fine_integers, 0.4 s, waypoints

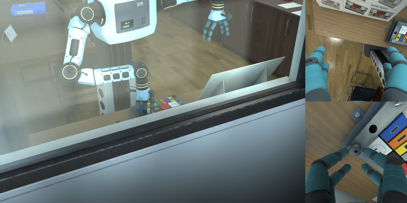R 348 -104 66, 8 4 -100, -50 86 -1, 27, tips 19 -22 131, 19 21 131, -19 19 130, -19 -19 130. L 322 361 337, 0 0 -100, 0 -100 0, 112, tips 19 66 131, 19 -66 131, -19 -66 131, -19 66 131. Base. Camera 1537 -896 966, -71 49 -51, 59 81 -3
34814,-10395,6567,-7992,29498,241,2691,1852,-2164,13081,1857,2147,13098,-1857,1892,13048,-1857,-1899,13037,32202,36075,33720,31392,-16,-8,11170,1857,6610,13105,1857,-6606,13105,-1857,-6606,13105,-1857,6611,13103,0,0,0

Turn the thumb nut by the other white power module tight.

33365,-9557,6557,-21290,22255,935,2685,1852,-2143,13083,1857,2134,13070,-1857,2082,13063,-1857,-2141,13125,32186,36093,33717,31393,-15,7,11170,1857,6610,13105,1857,-6606,13105,-1857,-6606,13105,-1857,6613,13102,2,1,0
